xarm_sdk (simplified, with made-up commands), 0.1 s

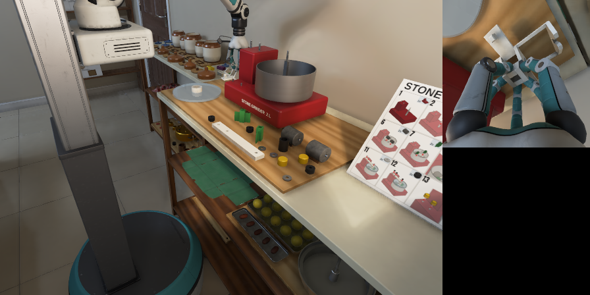R 716 248 949, 0 0 -100, 99 -15 0, 28, tips 0 -22 146, 23 -7 146, 10 19 145, -11 19 145, -22 -7 146. Base. Camera -114 -933 1347, 45 72 -53, 85 -52 0
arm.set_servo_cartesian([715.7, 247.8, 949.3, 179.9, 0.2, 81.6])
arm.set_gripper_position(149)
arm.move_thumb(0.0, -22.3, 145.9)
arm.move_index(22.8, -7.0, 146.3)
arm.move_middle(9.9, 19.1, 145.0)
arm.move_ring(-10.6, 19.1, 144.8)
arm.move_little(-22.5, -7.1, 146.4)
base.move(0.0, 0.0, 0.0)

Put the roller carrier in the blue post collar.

arm.set_servo_cartesian([716.1, 248.2, 1004.0, 180.0, 0.2, 81.6])
arm.set_gripper_position(69)
arm.move_thumb(0.0, 1.2, 131.4)
arm.move_index(-10.4, 3.5, 122.8)
arm.move_middle(-0.2, -9.7, 126.0)
arm.move_ring(-0.4, -8.7, 125.8)
arm.move_little(11.5, 2.3, 122.4)
base.move(0.0, -0.2, 0.0)
